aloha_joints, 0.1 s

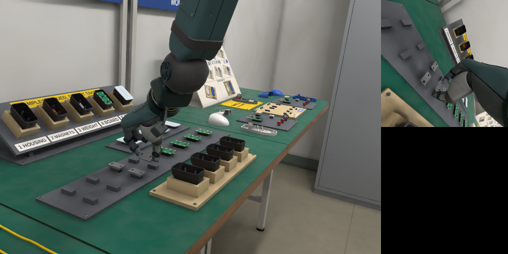R joints 106 61 95 -20 -36, -126 -604 45, -39 -10 -91, 19 -98 2, 15, tips 15 26 125, 16 68 125, 6 44 68. Torso joints 730. Base. Camera 358 -94 310, -74 -61 -28, -65 76 8
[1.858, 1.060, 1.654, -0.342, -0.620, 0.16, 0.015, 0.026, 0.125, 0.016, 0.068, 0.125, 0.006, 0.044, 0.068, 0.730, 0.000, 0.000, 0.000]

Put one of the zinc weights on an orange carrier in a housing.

[1.813, 0.993, 1.751, -0.371, -0.523, 0.01, 0.016, 0.033, 0.123, 0.016, 0.062, 0.124, 0.006, 0.044, 0.066, 0.729, 0.000, 0.000, 0.000]
